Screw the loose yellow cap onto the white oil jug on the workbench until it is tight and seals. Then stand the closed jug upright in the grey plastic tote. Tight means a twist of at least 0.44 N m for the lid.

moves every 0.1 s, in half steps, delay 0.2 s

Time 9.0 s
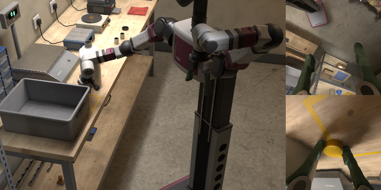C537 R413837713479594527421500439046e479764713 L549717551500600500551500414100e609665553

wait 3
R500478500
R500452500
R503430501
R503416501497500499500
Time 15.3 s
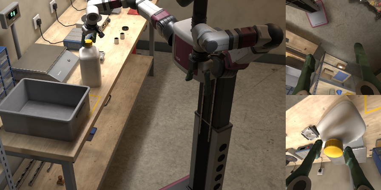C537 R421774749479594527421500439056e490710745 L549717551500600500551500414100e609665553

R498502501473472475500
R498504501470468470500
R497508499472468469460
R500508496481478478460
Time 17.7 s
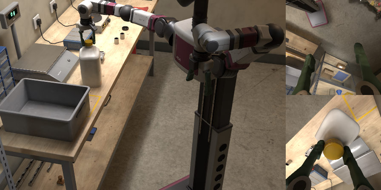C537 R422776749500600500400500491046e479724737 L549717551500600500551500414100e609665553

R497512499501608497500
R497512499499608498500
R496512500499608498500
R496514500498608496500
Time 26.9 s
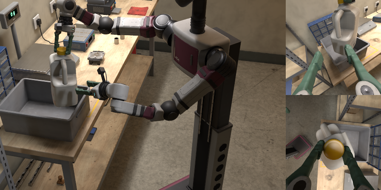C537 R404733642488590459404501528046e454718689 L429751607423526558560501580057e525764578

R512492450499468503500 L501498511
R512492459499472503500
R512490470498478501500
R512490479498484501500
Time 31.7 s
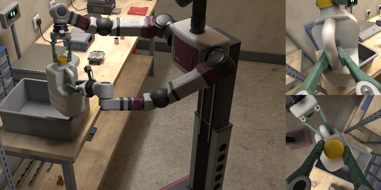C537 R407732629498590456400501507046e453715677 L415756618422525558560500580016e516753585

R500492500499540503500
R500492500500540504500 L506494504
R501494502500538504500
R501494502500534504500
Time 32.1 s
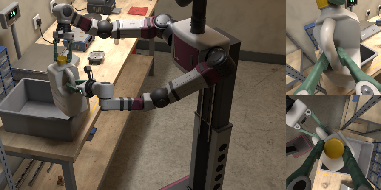C537 R407732629487590459405501532046e453719679 L414756618422525558560499580016e516753585

R498494501500526504500
R498494501500520504500
R498494501500516504500
R498494501500516504500
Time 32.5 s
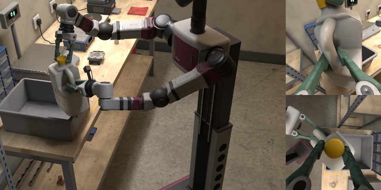C537 R407732629481590461411501546045e453721680 L414756618423525558560499580015e516753585

R498494501500516504500
R498494501500514504500
R499494503499512503500
hold
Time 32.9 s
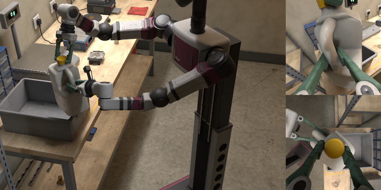C537 R407732629479590462414501550045e453721680 L414756618423526558560498580015e516753585

hold
hold
L504496500500500500500
R500494500502508504500
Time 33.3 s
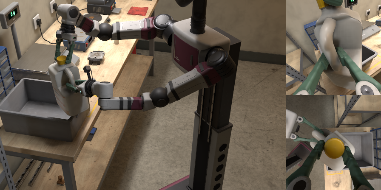C537 R407732629479590462414501551045e453721680 L414756618423526558560499580015e516753585

L507496501
hold
R501492502
L505496502500500500500
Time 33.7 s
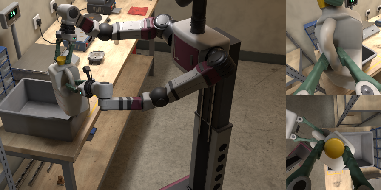C537 R407732629479590462415501552045e453721680 L414756618423526558560497580015e516752585

hold
hold
L506496499
L506496499498500501540
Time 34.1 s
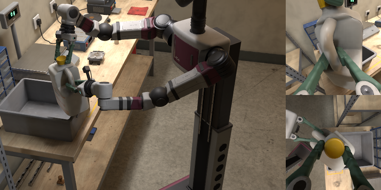C537 R407732629478590462415501552045e453721680 L414756618423526559560497580015e515751585

L507496501498500501540
L507496501499500503540
L507496501499500503540
L507496501498500501540
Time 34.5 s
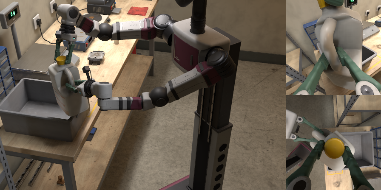C537 R407732629478590462415501552045e453721680 L414756618423526559560497580015e515751585

L507496501498500501540
L506498499500498500538
L506498499
hold
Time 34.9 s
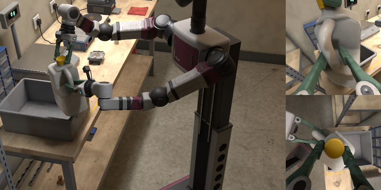C537 R406732629476590463416500554046e453722680 L414756618423526558560497580040e516752585

hold
hold
hold
L507496501499500503500
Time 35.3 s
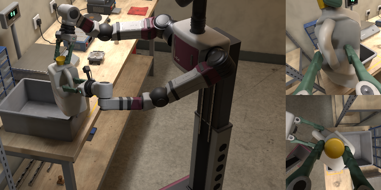C537 R406732629476590463416500554046e453722680 L414756618423526558559497580058e516752585

L521490493499500507500
L538482482499500507500
L554478468
L565476459
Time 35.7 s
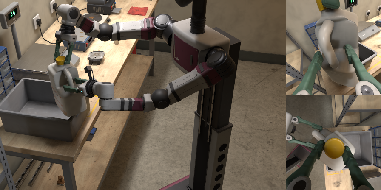C537 R406733629476590463416500554046e453722680 L417754616422524558559500580058e519757584

R506488504500504500500 L566478456
R504488509502510499500 L558480459500502500500
R497488517503516501500 L546484470
R490490520501520502500 L533488480
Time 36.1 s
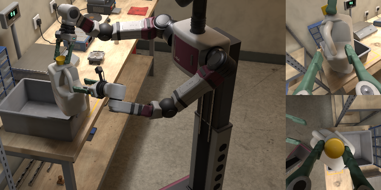C537 R406732630475590465419500558046e453721680 L431750606422524558559500581058e526765579

R483490525501524502500 L520492491
R479492530501530502500
R476492533501534502500
R478490533501534502500
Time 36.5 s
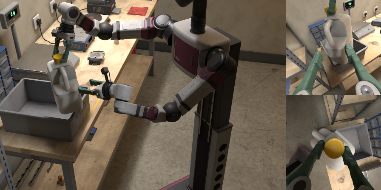C537 R401732635468590471430499572046e453721681 L434749604422524558560500580058e528767577

R478490533500534500500
R479492534500536500500
R479492534501536502500
R479494532501534502500
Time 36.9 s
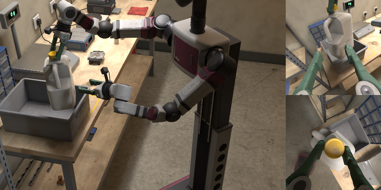C537 R394732643461590482455499589045e453719682 L434749604422524558560500580058e528766577

R482506528499532503500
R487526524499526503500
R494556516499516503500
R503582505
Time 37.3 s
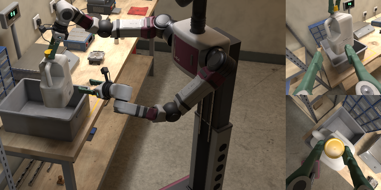C537 R389738649457590491476498597045e453720683 L434749604422524558560500580058e528766577

R506594499499500503500
R506590499
R507576501500500504500
R509560500
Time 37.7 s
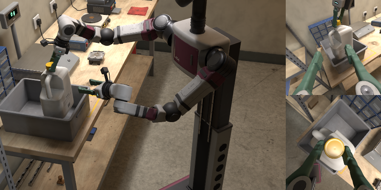C537 R388760649456589491477498597046e456735687 L434749604422524558560500580058e528766577

R508542498
R508530498
R509518500
R507512501
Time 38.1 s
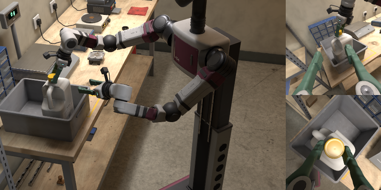C537 R388771649455589491477498597045e458743688 L434749604422524558560500580058e528766577

R506508499
R506504499
R506498499499500503500
R507496501
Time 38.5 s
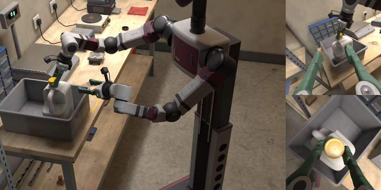C537 R389775649455589491477498597045e459745689 L434749604422524558560500580058e528766577

hold
hold
hold
R503496501
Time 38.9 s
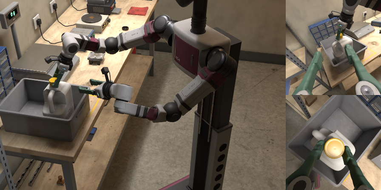C537 R389775649454588491477498597045e460746689 L434749604422524558560500580058e528766577

L501498502
hold
L501498502
hold
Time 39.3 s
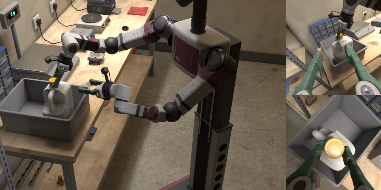C537 R389775649454588491477498597045e460746689 L434749604422524558560500580058e528766577

hold
R504492500
hold
R503492501
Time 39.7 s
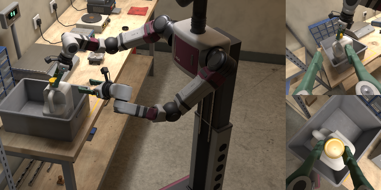C537 R389775649454588491477498597045e460746689 L434749604422524558560500580058e528766577

hold
L504498500
hold
R504492500
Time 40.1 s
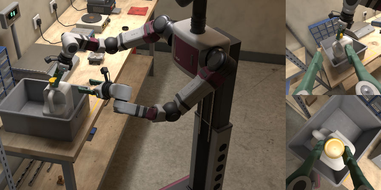C537 R389775649454588491477498597045e460745689 L434749604422524558560500580058e528766577

hold
hold
hold
R504498500500500500525
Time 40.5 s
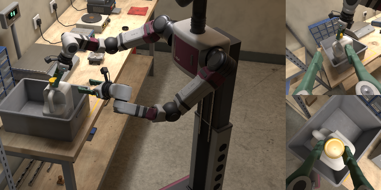C537 R389775649454588491477498597045e460745689 L433749604422524558560500580058e528766577

hold
hold
hold
hold
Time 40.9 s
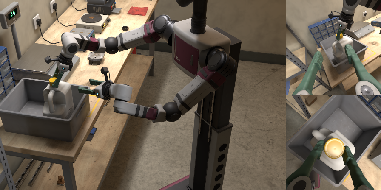C537 R389774649454588491477498597051e459745689 L434749604422524558560500580058e528766577

hold
hold
R500500500
R502494499
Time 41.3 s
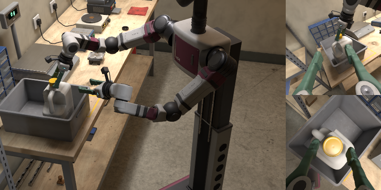C537 R389775649454588491477498597071e460745689 L434749604422524558560500580058e528766577

R504480500
R505462502498500501505
R508446503
R510434502500500500508
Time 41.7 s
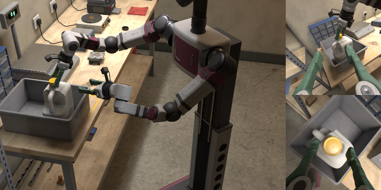C537 R390769649454588490477499597071e459744690 L434749604422524558560500580058e528766577

R511430499
R509436500
R507448501
R505464502
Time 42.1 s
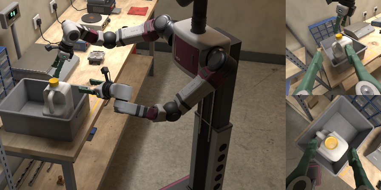C537 R392756650454588490477499597079e456737690 L434749604422524558560500580058e528766577

R503482501
hold
hold
hold
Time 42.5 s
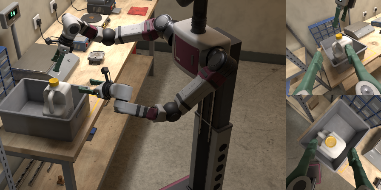C537 R393751650454588490477499597079e456734689 L434749604422524558560500580058e528766577

hold
hold
R498502501
R496504502
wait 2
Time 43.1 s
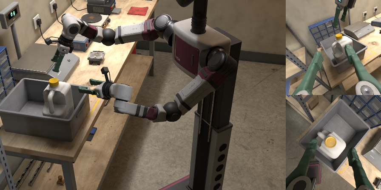C537 R392751650454588490477499597079e456734689 L434749604422524558560500580058e528766577

hold
hold
hold
hold
